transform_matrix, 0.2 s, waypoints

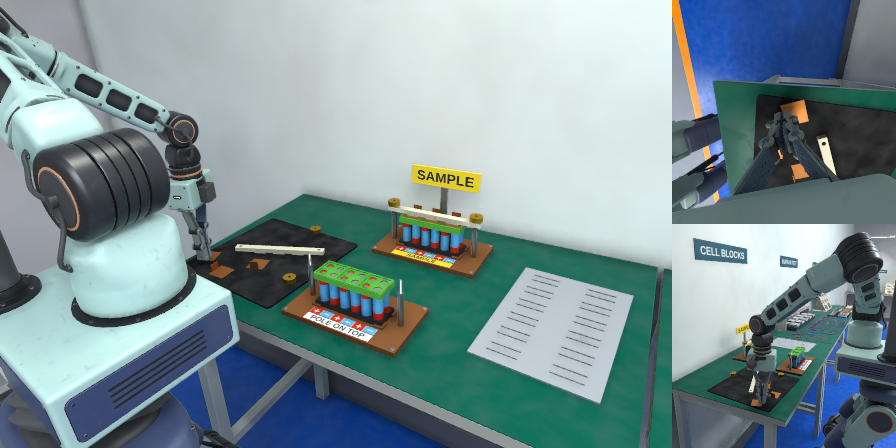R 320 307 809, 1 0 -100, 92 40 1, 0. Base. Camera -180 -523 1300, 68 59 -44, 63 -78 -6
matrix: -0.401 0.916 0.006 0.320 0.916 0.401 -0.001 0.307 -0.004 0.005 -1.000 0.809; gripper: 0.000
base: 0.000 0.000 0.000

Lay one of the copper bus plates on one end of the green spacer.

stay
